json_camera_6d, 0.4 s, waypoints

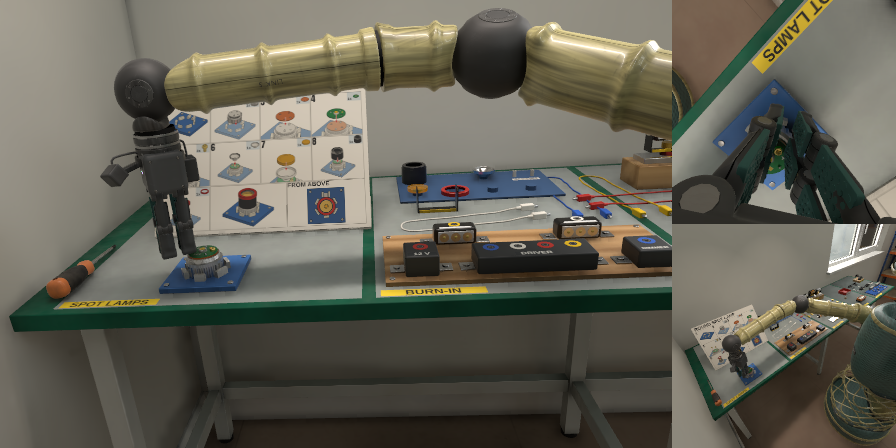R -248 29 822, 7 93 35, -44 -29 85, 14. Base. Camera 367, -7 -93 -35
{"arm": {"position": [-0.248, 0.029, 0.822], "rotation": [-0.897, 0.213, -0.388, -0.437, -0.285, 0.853], "gripper": 0.014}, "base": [0.000, 0.000, 0.000]}

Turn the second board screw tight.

{"arm": {"position": [-0.249, 0.028, 0.826], "rotation": [-0.966, 0.153, -0.210, -0.250, -0.323, 0.913], "gripper": 0.008}, "base": [0.000, 0.000, 0.000]}
